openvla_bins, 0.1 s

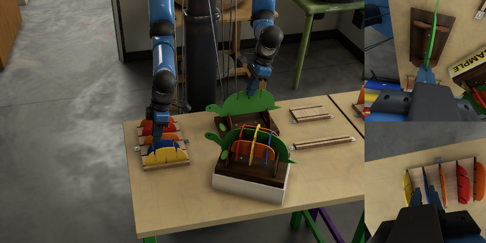R -91 50 1437, -15 80 58, -19 -60 78, 22. L 251 -110 1507, -23 80 56, 19 60 -78, 3. Base. Camera 1017, -2 -79 -61

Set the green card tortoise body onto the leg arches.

128 133 132 128 128 128 60 128 132 131 128 128 128 0 128 128 128
